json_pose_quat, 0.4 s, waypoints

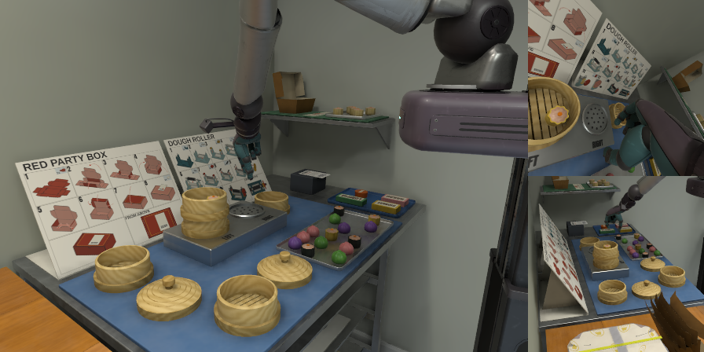R 548 -170 216, -14 -17 -98, 59 -80 5, 28, tips 15 17 124, 15 77 125, 6 43 73, -10 40 66, -22 39 59. Base. Camera 144 738 471, 35 -90 -26, -93 -36 1
{"arm": {"position": [0.548, -0.170, 0.216], "rotation": [0.059, 0.945, 0.309, -0.091], "gripper": 0.028, "thumb": [0.015, 0.017, 0.124], "index": [0.015, 0.077, 0.125], "middle": [0.006, 0.043, 0.073], "ring": [-0.010, 0.040, 0.066], "little": [-0.022, 0.039, 0.059]}, "base": [0.000, 0.000, 0.000]}

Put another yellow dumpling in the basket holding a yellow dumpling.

{"arm": {"position": [0.419, -0.271, 0.177], "rotation": [0.009, 0.907, 0.422, 0.005], "middle": [0.006, 0.044, 0.074], "little": [-0.021, 0.039, 0.059]}}
